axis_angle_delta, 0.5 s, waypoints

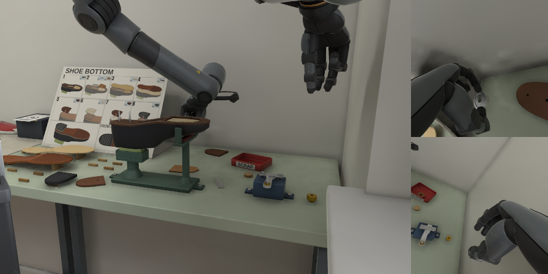R 464 -123 273, -1 0 -100, 97 23 -1, 32, tips 17 22 124, 26 71 125, 6 71 124, -13 40 66. L 515 388 65, -23 10 -97, -28 -96 -4, 16, tips 17 -23 108, 26 -67 109, 6 -44 66, -13 -42 58. Camera -98 -533 338, 57 78 -25, 81 -59 1

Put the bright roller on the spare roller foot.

right position: 0.0 0.0 0.0; gripper: 3.2; thumb: 0.0 0.0 0.0; index: 0.0 0.0 0.0; middle: 0.0 0.0 0.1; ring: 0.0 0.1 -0.1
left position: 1.8 -10.0 3.4; rotation: 0.01 0.00 -1.00 18.4; gripper: 0.1; thumb: 0.1 -0.5 -0.2; index: -0.1 0.8 -0.3; middle: 0.0 -0.1 -0.1; ring: 0.0 0.0 -0.1
